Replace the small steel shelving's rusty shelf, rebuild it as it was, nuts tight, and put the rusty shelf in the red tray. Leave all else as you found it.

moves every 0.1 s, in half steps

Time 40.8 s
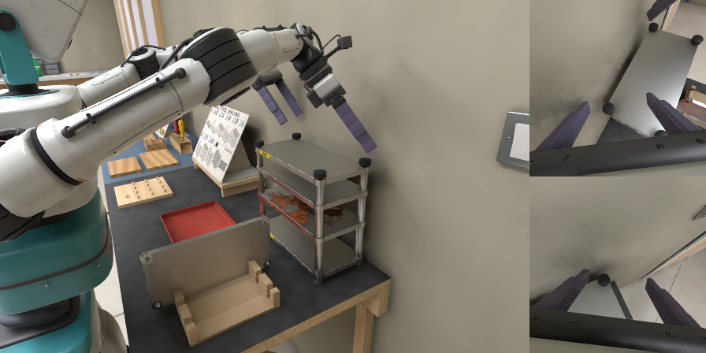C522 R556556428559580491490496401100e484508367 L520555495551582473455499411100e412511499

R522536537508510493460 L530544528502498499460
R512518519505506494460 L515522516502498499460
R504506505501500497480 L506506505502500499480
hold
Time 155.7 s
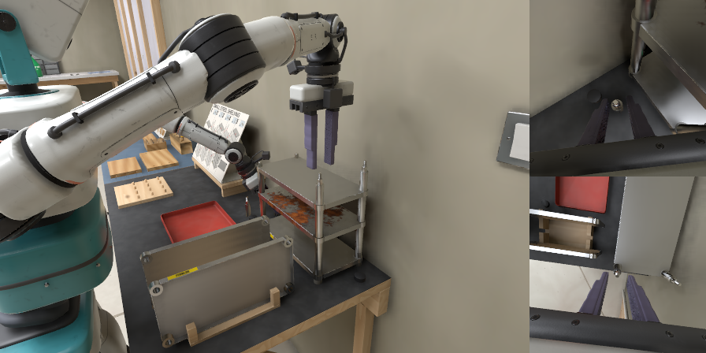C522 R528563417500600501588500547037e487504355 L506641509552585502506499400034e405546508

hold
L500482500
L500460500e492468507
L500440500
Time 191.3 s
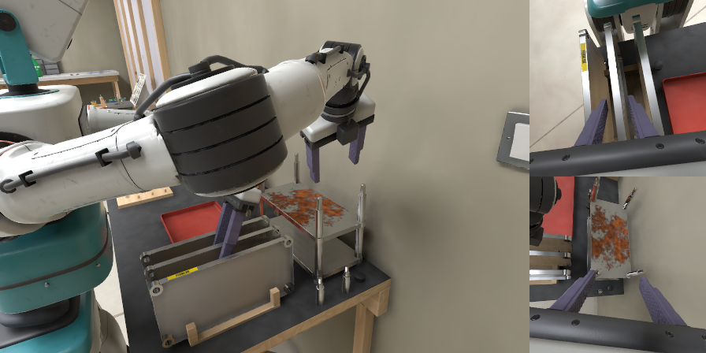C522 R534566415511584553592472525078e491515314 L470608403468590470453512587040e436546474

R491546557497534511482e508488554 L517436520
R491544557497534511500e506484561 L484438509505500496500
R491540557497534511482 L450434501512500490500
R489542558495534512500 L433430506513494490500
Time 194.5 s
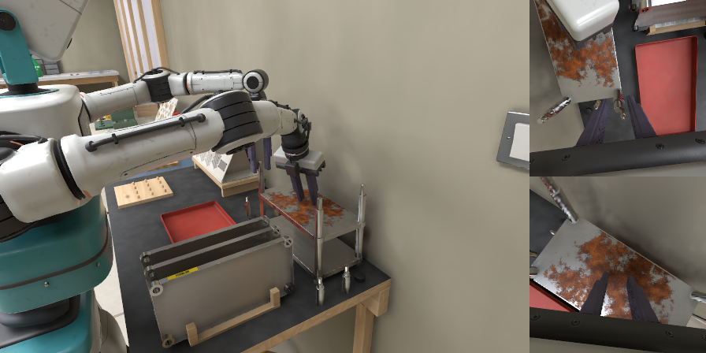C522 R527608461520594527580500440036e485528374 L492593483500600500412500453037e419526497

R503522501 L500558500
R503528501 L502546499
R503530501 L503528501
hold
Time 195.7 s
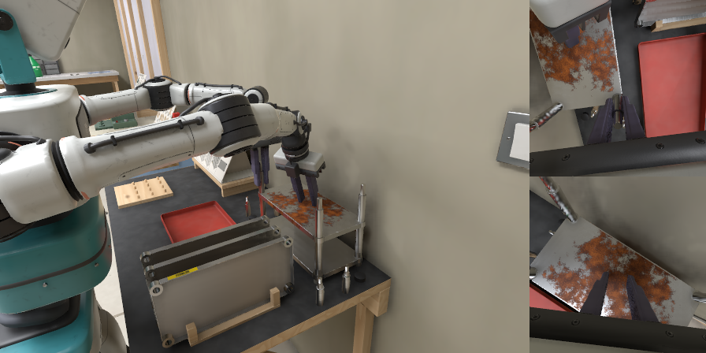C522 R527608461521594528580500440035e485529375 L492602483500600500412501453018e419531498

L500490500
L500478500
L502466499
L503472501e501478496
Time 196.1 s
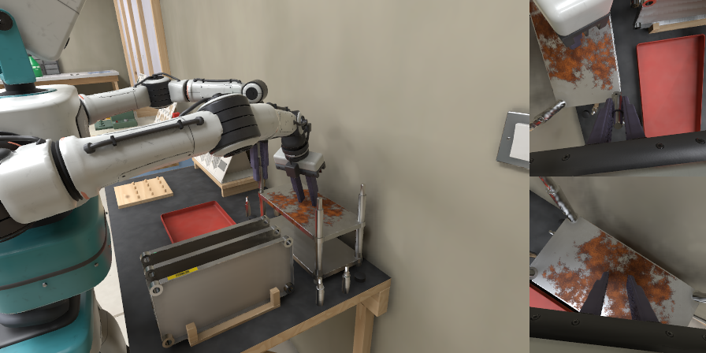C522 R527608461521594528580500440035e485529375 L492597483500600500412501453018e418529498

L505484503
hold
hold
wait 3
L506506505
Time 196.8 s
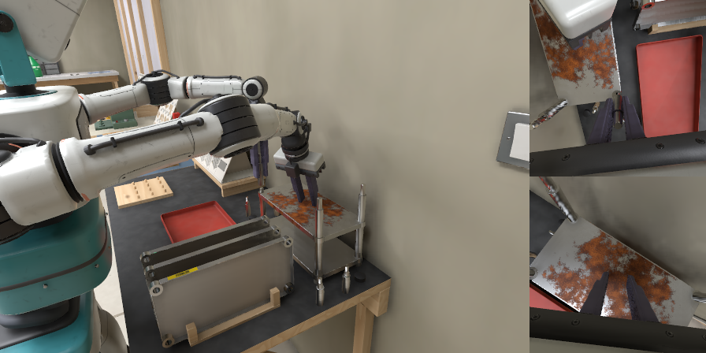C522 R527608461521594528580500440035e485529375 L492595483500600500412500453018e419527498

L506508505
L506506505
hold
hold
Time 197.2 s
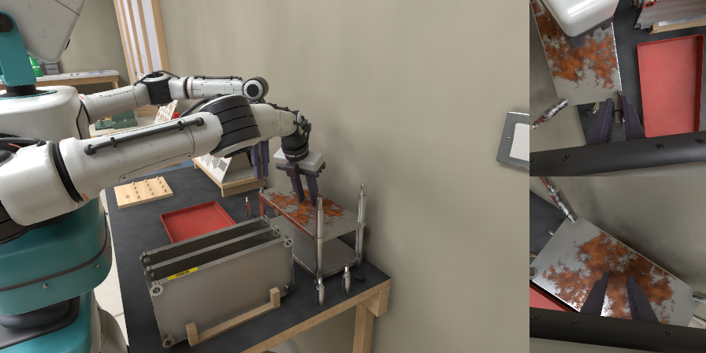C522 R527608461521594528580500440035e485529375 L492596483500600500412500453018e419527497

L498502520
L491508538
L489538554
L493570557
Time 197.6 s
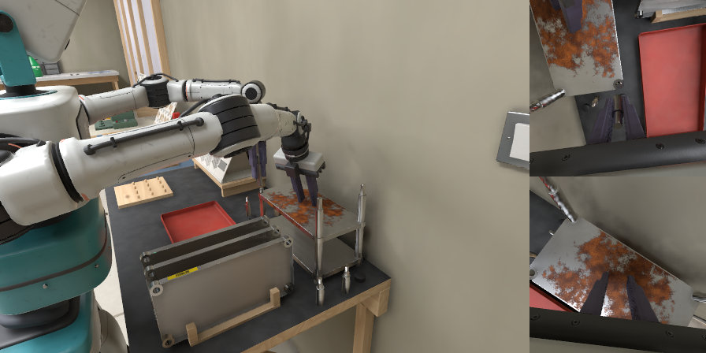C522 R527608461521594528580500440035e485529375 L490601492500600500412500453018e416529500

L498590549
L507596537e504540499
L515600521
L519598507
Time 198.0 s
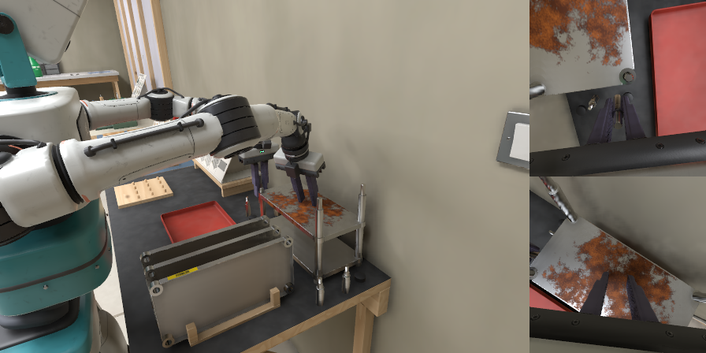C522 R527608461521594528580500440035e485529375 L491622498500600500412500453018e417539499

L516586499
L512568498
L506552500
L503540501
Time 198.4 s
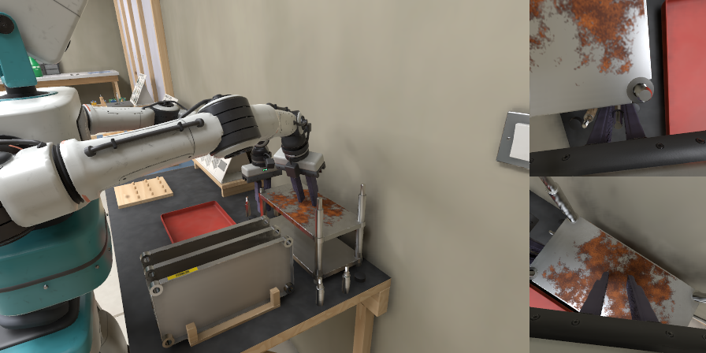C522 R527608461521594528580500440035e485529375 L493635497500600500412500453018e421548495

L503526501
L503516501500500500516
L505508503
hold
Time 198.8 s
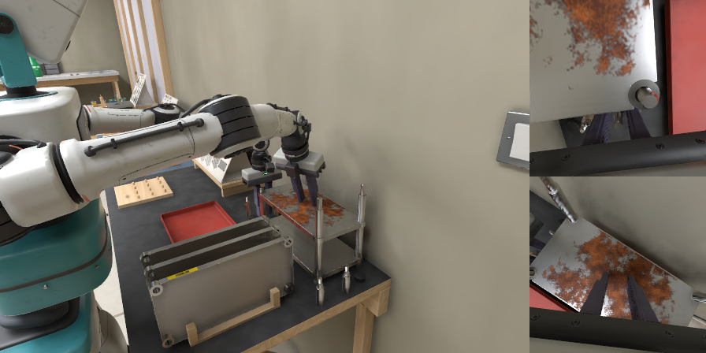C522 R527608461521594528580500440035e485529375 L493638497500600500412501453034e421550495

L503504501
hold
hold
L503482501
L503458501e497470509
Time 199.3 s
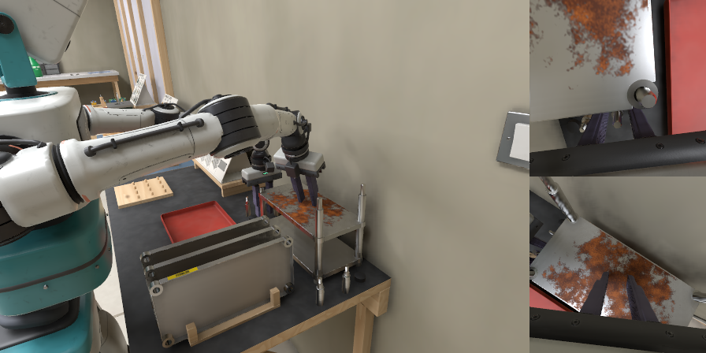C522 R527608461521594528580500440035e485529375 L493636497500600500412501453034e420549495

L503438503e495458512
L503430501
L503436501
L503448501498498501500
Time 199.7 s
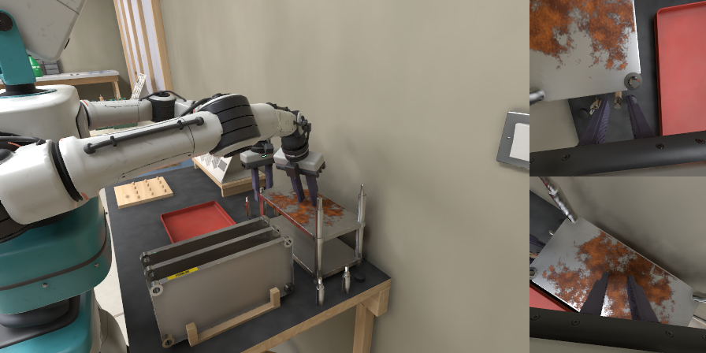C522 R527608461521594528580500440035e485529375 L493621497501600501412501453034e419540498

L509456501494488495500
L516458505493474490500
L524462509492468488500
L530464509492468488500
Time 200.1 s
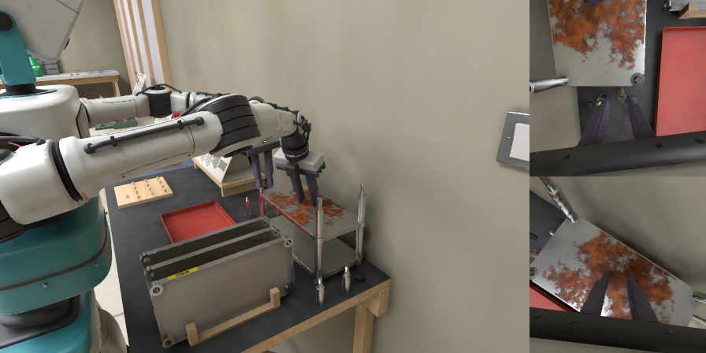C522 R527608461521594528580500440035e485529375 L495610498508600497421504439034e416537501

L535464510491468486500
Re499512503 L535466512491468486500e495482504
L535464510491468486500
L536460510491468486500
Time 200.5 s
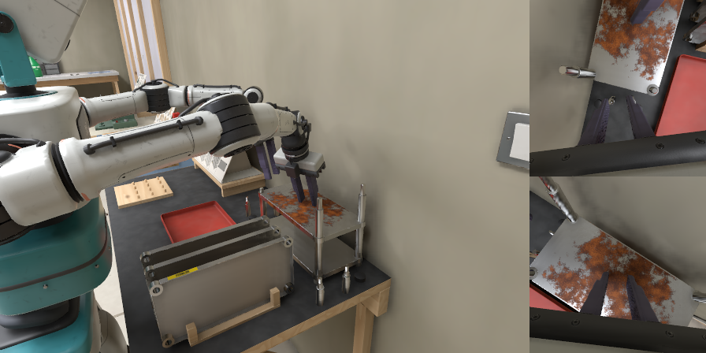C522 R527608461521594528580500440035e485529375 L502602500520598494439508421034e414533502

L538458507491468486500
L535458506492468488500
L535458504492470488500
L536456501491468486500
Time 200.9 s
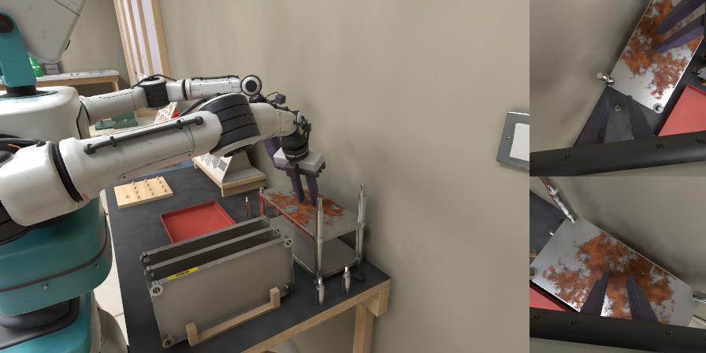C522 R527608461521594528580500440035e485529375 L509591501531595494461507408034e414530502

L535458499491468486500
L535460499491468486500
L539464498491468486500
L543472497492470488500e507480489
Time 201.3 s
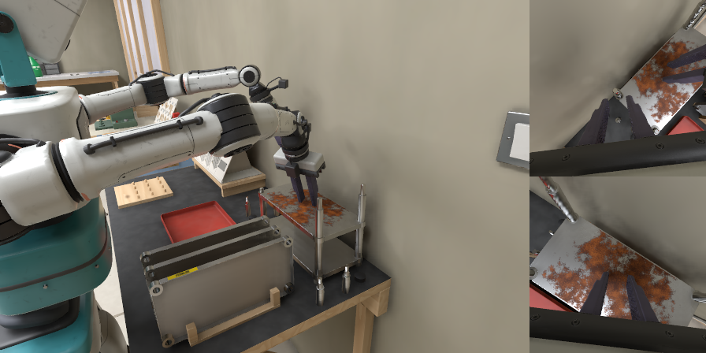C522 R527608461521594528580500440035e485529375 L517581500543590498486504401034e414527502

L548482500494470487500e517488486
L546490500494472487500e517500488
L530500501496484493500e508498491
Le505500496
